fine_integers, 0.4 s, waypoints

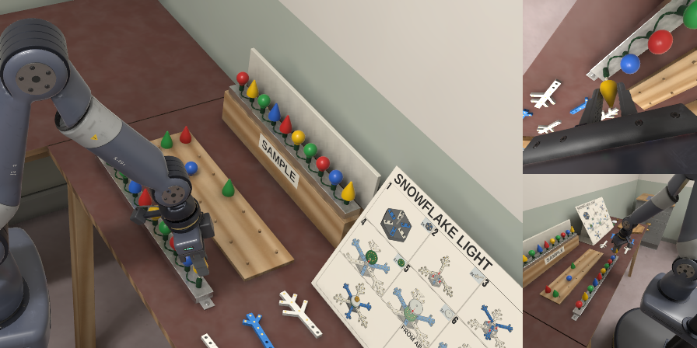R 459 -41 883, 31 -6 -95, 20 98 0, 27. Camera 72 -1093 2113, 31 68 -66, 94 -32 11
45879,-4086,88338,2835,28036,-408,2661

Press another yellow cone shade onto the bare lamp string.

45793,-4156,87131,2832,28034,-407,0
